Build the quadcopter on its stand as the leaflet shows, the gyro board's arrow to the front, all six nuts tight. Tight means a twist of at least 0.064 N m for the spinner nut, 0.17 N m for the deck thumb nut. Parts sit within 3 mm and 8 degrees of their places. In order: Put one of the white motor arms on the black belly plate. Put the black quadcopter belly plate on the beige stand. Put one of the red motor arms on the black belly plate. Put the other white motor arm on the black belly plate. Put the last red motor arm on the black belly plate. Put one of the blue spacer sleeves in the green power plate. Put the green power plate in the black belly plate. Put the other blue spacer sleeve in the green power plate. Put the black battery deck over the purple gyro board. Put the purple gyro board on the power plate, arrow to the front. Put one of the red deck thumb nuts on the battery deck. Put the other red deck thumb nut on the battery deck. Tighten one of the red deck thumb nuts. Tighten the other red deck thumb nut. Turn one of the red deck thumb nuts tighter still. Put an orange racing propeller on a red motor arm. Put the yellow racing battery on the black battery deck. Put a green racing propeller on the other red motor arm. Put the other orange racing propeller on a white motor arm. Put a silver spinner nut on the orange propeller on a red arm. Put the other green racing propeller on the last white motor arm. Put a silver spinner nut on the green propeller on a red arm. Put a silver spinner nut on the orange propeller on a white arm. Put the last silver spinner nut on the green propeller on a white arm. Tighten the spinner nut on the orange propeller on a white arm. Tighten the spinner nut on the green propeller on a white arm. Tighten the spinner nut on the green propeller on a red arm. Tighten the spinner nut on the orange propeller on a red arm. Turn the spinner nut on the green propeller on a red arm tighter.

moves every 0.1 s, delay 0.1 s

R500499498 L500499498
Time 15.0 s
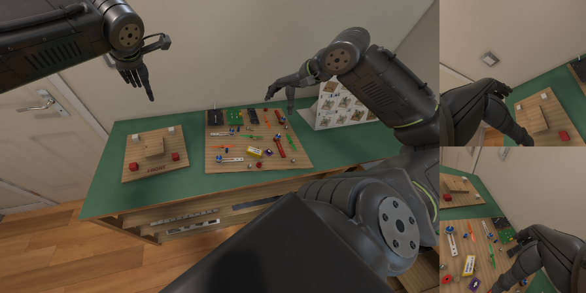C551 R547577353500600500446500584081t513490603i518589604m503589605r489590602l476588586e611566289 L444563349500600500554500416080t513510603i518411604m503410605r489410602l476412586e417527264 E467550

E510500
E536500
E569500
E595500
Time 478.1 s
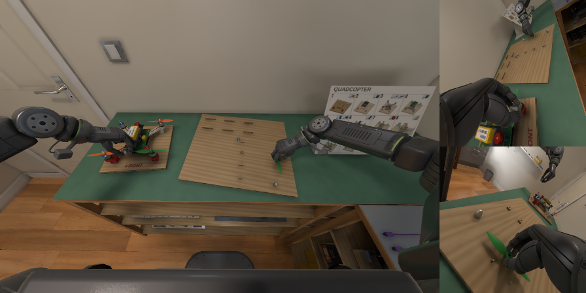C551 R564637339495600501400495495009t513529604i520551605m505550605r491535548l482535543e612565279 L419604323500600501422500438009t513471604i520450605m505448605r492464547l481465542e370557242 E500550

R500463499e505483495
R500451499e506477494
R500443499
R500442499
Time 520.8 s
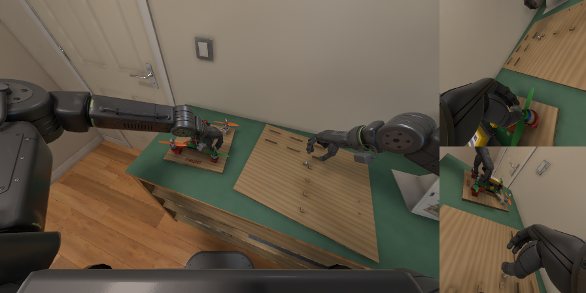C551 R579604321499600500450500587024t513521604i521558605m505558605r492533555l482533550e628560236 L494618339500600500422500437009t513472605i519450605m506450605r492464547l482465543e410547300 E500550

hold
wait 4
Li500504499
R497499499 L497500498
hold
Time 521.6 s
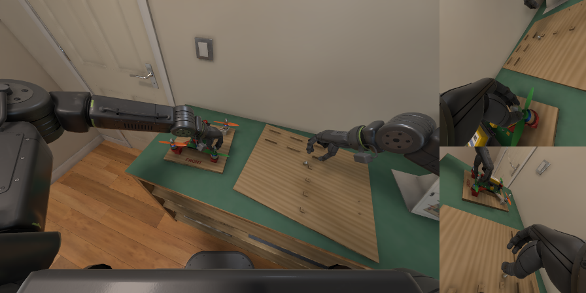C551 R579604321499600500450500587024t513521604i521558605m505558605r492533555l482533550e628560236 L493618339500600500422500438009t513472605i520450605m506450605r492464547l482465543e409547299 E500550

hold
hold
L499499499
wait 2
L499500500
L499501500
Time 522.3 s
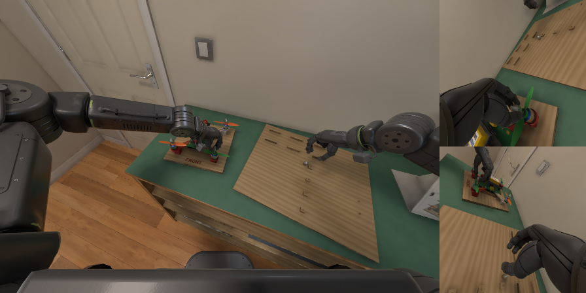C551 R578604321499600500450500587024t513521604i521558605m505558605r492533555l482533550e628559236 L493618339500600500422500437009t513472605i520450605m506450605r492464547l482465543e409547299 E500550

L499503500
L499505499
L499506499
L499506499
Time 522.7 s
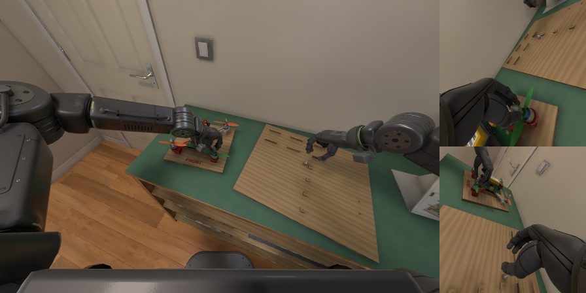C551 R578604321499600500450500587024t513521604i521558605m505558605r492533555l482533550e628559236 L493619339500600500422500437009t513472605i520450605m506450605r492464547l482465543e409548300 E500550

L499505499
L499505499
hold
hold
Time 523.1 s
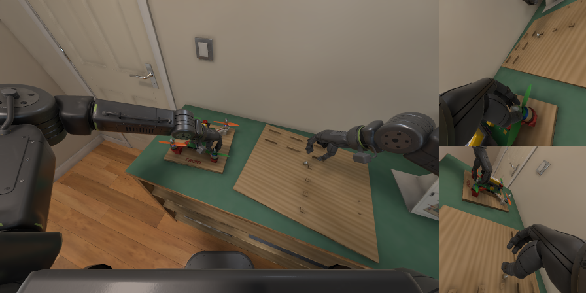C551 R578604321499600500450500587024t513521604i521558605m505558605r492533555l482533550e628559237 L493621339500600500422500437009t513472605i520450605m506450605r492464547l482465543e410550300 E500550

L499500499t501491497
Lt501492498
hold
Lt501494498i499503499
Lt500498500i500501500m500501500
Lt500501500i500499500m500499500
Lt500501500i500499500m500498500
Lt500502500i500498500m500498500
Lt500502500i500497500m500497500
Lt500505500i500494500m500494500r500501501l500500501
Lt500505500i500494500r500502503l501502502
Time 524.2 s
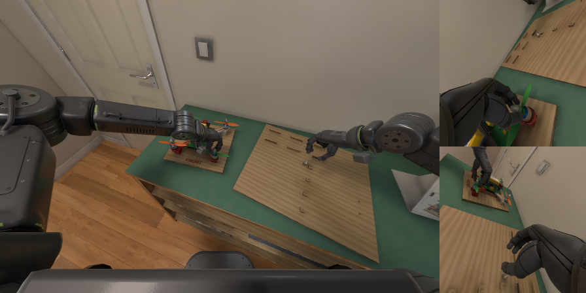C551 R578604321499600500450500587024t513521604i521558605m505558605r492533555l482533550e628559236 L493622339500600500422500437017t513476605i521446605m506446605r492464547l482465543e410550300 E500550

Lr500501505l500501504
Li499498500r500501504l500501503
hold
Lr500500502l500500501
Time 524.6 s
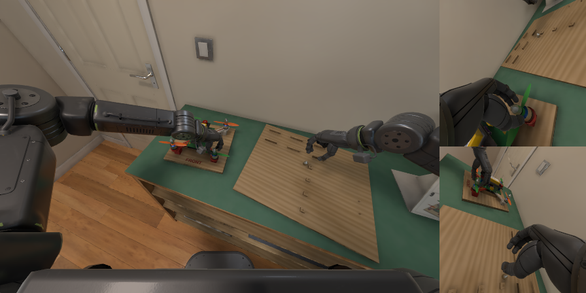C551 R578604321499600500450500587024t513521604i521558605m505558605r492533555l482533550e628559236 L493622339500600500422500437025t513479605i520442605m506442605r492466552l482467547e410550300 E500550

L499498499r500500502l500500501
L499492499l500500501
L499484499r500500502l500500501
L499474499l501500501e500483497
L499468499r500500502l501500501e498479495
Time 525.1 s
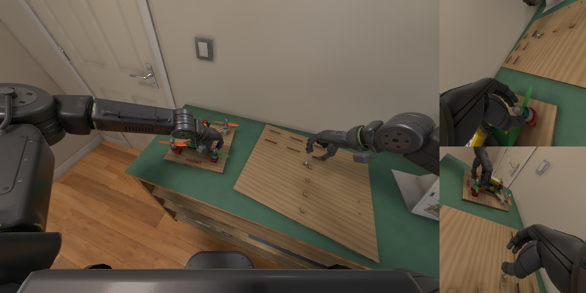C551 R578604321499600500450500587024t513521604i521558605m505558605r492533555l482533550e628559236 L493617339500600500422500437025t513479605i520442605m506442605r492466554l482467548e409547299 E500550

L499469499r500500501l500500501
L499474499l500500501
L499484499l500500501
hold
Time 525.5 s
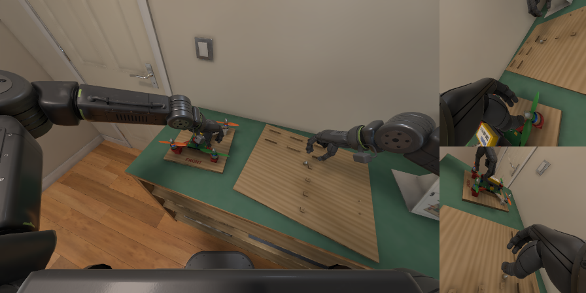C551 R578604321499600500450500587024t513521604i521558605m505558605r492533555l482533550e628559237 L493608340500600500422500437025t513479605i520442605m506442605r492466555l482467549e408541298 E500550

hold
hold
hold
B501506496
B503516489
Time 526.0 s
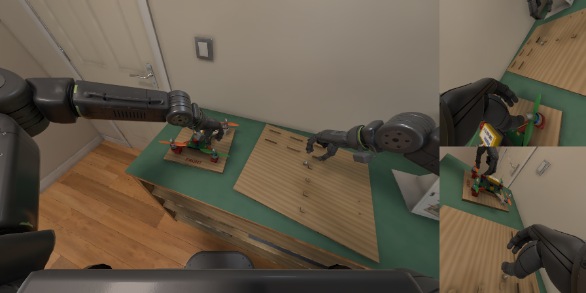C551 R578604321499600500450500587024t513521604i521558605m505558605r492533555l482533550e627559236 L493607339500600500422500437025t513479605i520442605m506442605r492466555l482467550e408541298 E500550

B506528481
B508539475
R495498500 B510548469
B512554463
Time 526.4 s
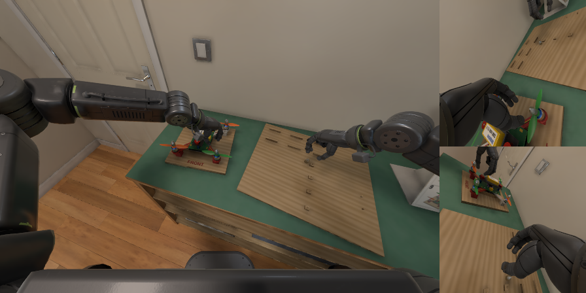C551 R577604321499600500450500587024t513521604i521558605m505558605r492533555l482533550e624559236 L492607340500600500422500437025t513479605i520442605m506442605r492466555l482467550e405541299 E500550

B514559459
B515563457
B515564457
B514562458
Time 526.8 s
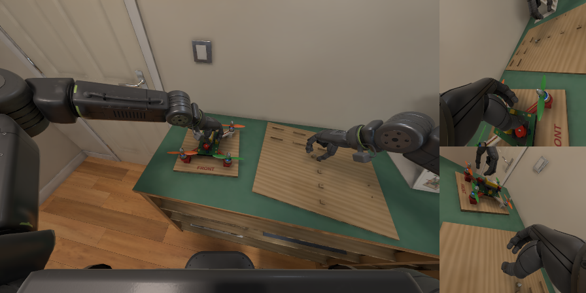C551 R578604321499600500450500587024t513521604i521558605m505558605r492533555l482533550e624559236 L493607340500600500422500437025t513479605i520442605m506442605r492466555l482467550e406541300 E500550

B513559460
B512553464
B511545469
B508536476
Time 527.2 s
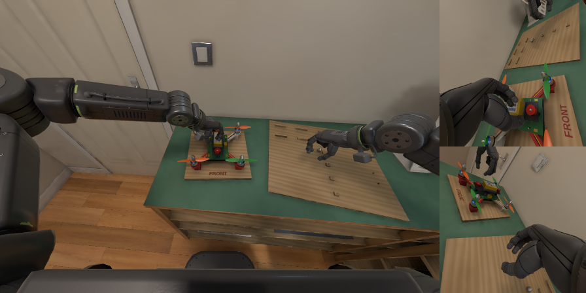C551 R579603321500600500450500587024t513521604i521558605m505558605r492533555l482533550e627559236 L493607340500600500422500437025t513479605i520442605m506442605r492466555l482467550e408541299 E500550

L503500499500500500500 B505526483
B503515490
hold
hold
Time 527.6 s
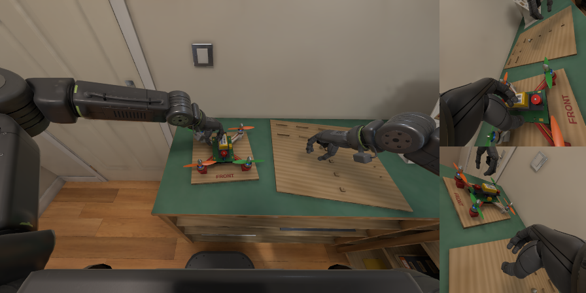C551 R579603321500600500450500587024t513521604i521558605m505558605r492533555l482533550e629560236 L494607339500600500422500437025t513479605i520442605m506442605r492466555l482467550e410541297 E500550

hold
hold
hold
hold
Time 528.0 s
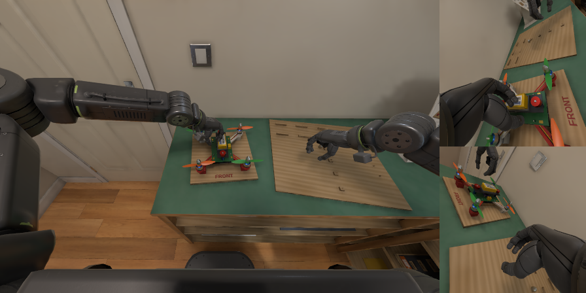C551 R578604321499600500450500587024t513521604i521558605m505558605r492533555l482533550e628559237 L493607339500600500422500437025t513479605i520442605m506442605r492466555l482467550e408541298 E500550

hold
hold
R506500505500502500500t500499500i499502500m500501500 L491499497500499500500
R514500512500505500500 L479498494500497500500
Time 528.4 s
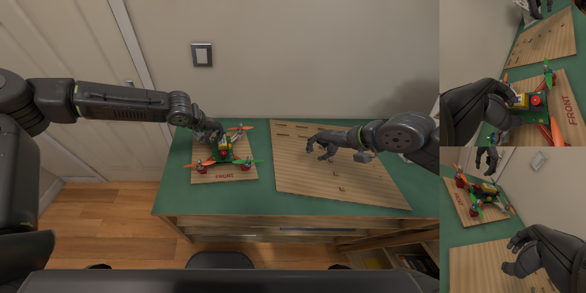C551 R579604322499600500451500587025t513521604i520558605m505558605r492533555l482533550e628559237 L493607339500600500422500437025t513479605i520442605m506442605r492466555l482467550e408541297 E500550

R524501523500509500500 L462498491500495500500
R533502532500513500500t500499500 L450497488500493500500
R540503538500515499500 L441497486500492500500e457502464
R544503541500517499500 L438497485500491500500e456503458
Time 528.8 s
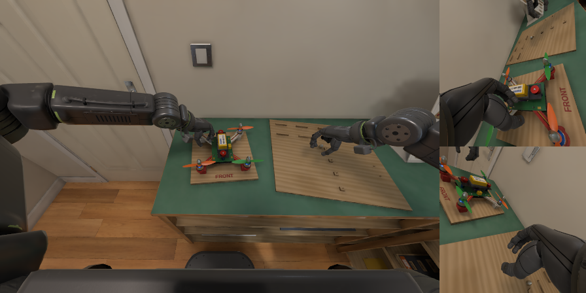C551 R588605330499600500460500592027t513520604i520560605m505559605r492533555l482533550e628557242 L480607337500600500426500433025t513479605i520442605m506442605r492466555l482467550e395542288 E500550

R545503542501517499500 L437496484500491500500e458506454
R546503542501517499500 L436497484499491500500e460509450
R546503542501517499500 L436497484499491501500
R545506542501517499500 L436497485499490501500
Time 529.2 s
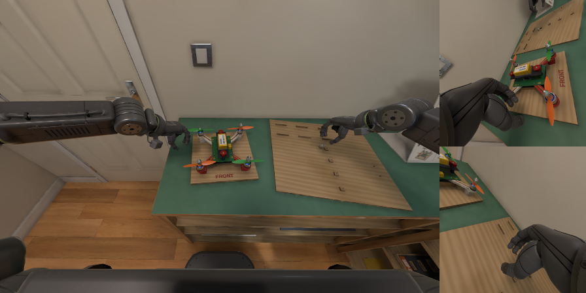C551 R604606345499600499479500598027t513520604i520560605m505559605r492533555l482533550e626555251 L459605332501600501434501425025t513479605i520442605m506442605r492466555l482467550e380545271 E500550

R542515540501516499500 L436496485499490501500
R538525535501515499500 L436497485499491500500
R529538526501511498500e487505532 L438497484499491500500
R518546516501507498500e488507526 L441497485499492501500
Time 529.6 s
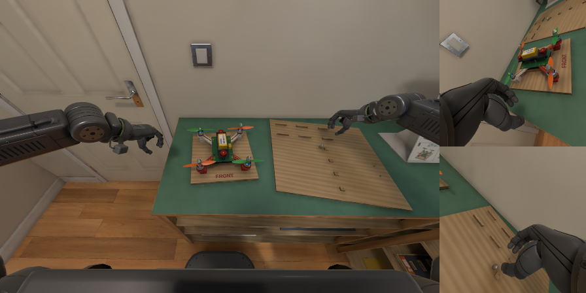C551 R619614359499600499499501600027t513519604i520560605m505559605r492533555l482533550e622554263 L434604326501600500444501417025t513479605i520442605m506442605r492466555l482467550e372553251 E500550

R509543507 L452497488500493501500
R504533502501502499500 L465498491500495501500
R502519500 L480499494
hold
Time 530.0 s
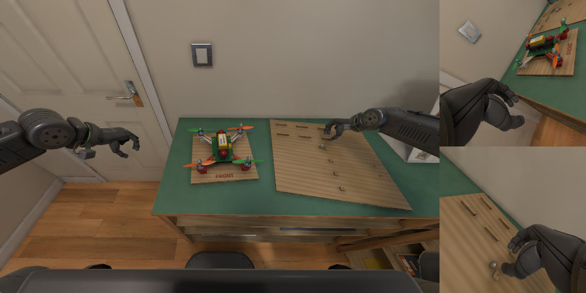C551 R622626362500600500502500600027t513519604i520560605m505559605r492533555l482533550e620557268 L421603323500600501449501414025t513479605i520442605m506442605r492466555l482467550e370559239 E500550

R500502499
L499499499
L499499499
hold
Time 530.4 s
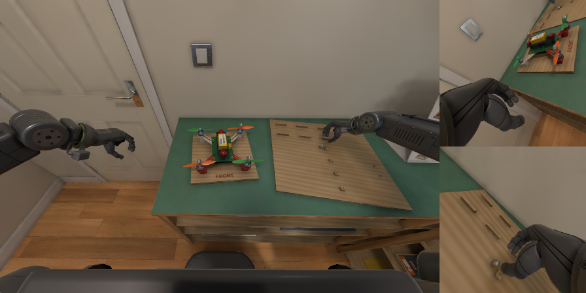C551 R622627362500600500502500600027t513519604i520560605m505559605r492533555l482533550e619557268 L420603323500600500450500414025t513479605i520442605m506442605r492466555l482467550e369559239 E500550

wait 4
L501500499
hold
hold
hold
R500508499
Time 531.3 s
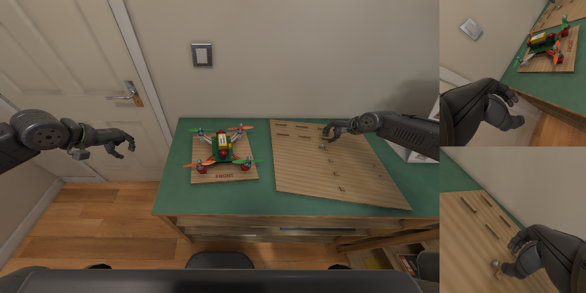C551 R622627362500600500502500600027t513519604i520560605m505559605r492533555l482533550e619557268 L420604323500600500450500414025t513479605i520442605m506442605r492466555l482467550e369559239 E500550

R500516499
R499522499
R499523498
R500521498
